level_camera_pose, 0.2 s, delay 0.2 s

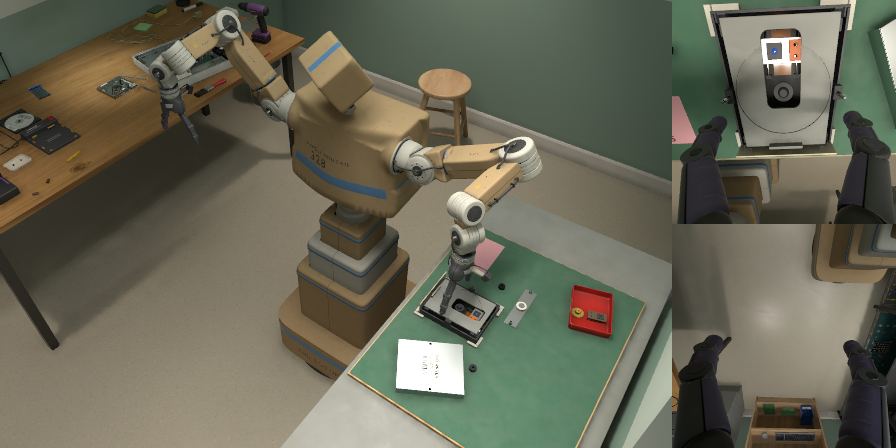R -525 1119 1557, 0 100 0, 80 0 -60, 126, tips 0 -74 146, 0 74 147. L 310 1301 1033, 0 100 0, -60 0 -80, 126, tips 0 73 147, 0 -71 147. Base. Camera 1386, -1 70 71, 100 2 0
R369780639500600500580500440126t500500500i500500500 L578825508500600500440500420126t500500500i500500500 B500500500

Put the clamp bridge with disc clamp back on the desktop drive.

L580825508500600500447500415114t500488499i500511499
